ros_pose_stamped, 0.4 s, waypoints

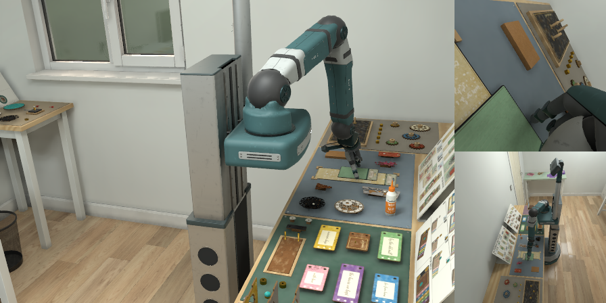R 265 509 18, 29 0 -96, 2 100 1, 73, tips 13 -15 122, 18 102 125, 6 43 70. Base. Camera 382 -1250 807, -31 87 -37, 95 32 -6
pose: {position: {x: 0.2648, y: 0.5087, z: 0.0178}, orientation: {x: 0.009, y: 0.989, z: 0.003, w: 0.147}}
gripper: {position: 0.0727}
thumb: {thumb_x: 0.0128, thumb_y: -0.0148, thumb_z: 0.1218}
index: {index_x: 0.0184, index_y: 0.1023, index_z: 0.1252}
middle: {middle_x: 0.0062, middle_y: 0.0435, middle_z: 0.0704}
base: {forward: 0.0000, left: 0.0000, turn_left: 0.000}

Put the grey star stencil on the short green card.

pose: {position: {x: 0.2649, y: 0.5091, z: 0.0340}, orientation: {x: 0.010, y: 0.990, z: 0.004, w: 0.142}}
gripper: {position: 0.0725}
thumb: {thumb_x: 0.0100, thumb_y: -0.0138, thumb_z: 0.1216}
index: {index_x: 0.0200, index_y: 0.1038, index_z: 0.1251}
middle: {middle_x: 0.0061, middle_y: 0.0435, middle_z: 0.0707}
base: {forward: 0.0003, left: 0.0000, turn_left: 0.000}
